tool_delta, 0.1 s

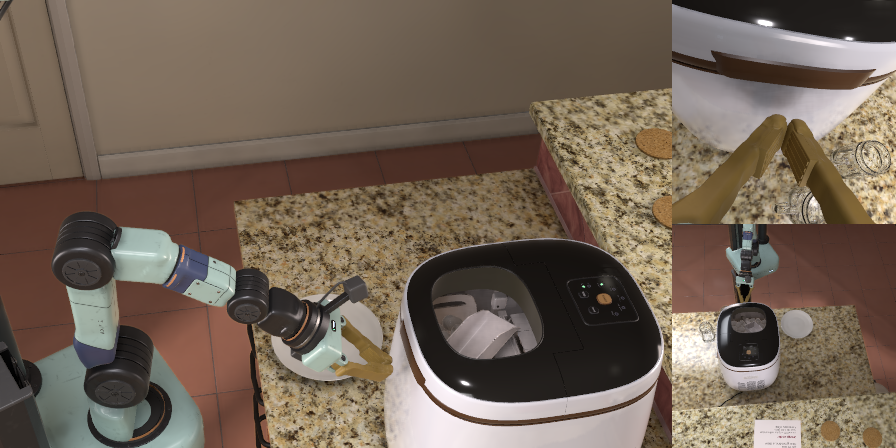R 74 1053 820, 76 65 2, 3 0 -100, 0. Camera 2282, 1 69 72, 100 -1 0

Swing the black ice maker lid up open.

R501502501500501500500
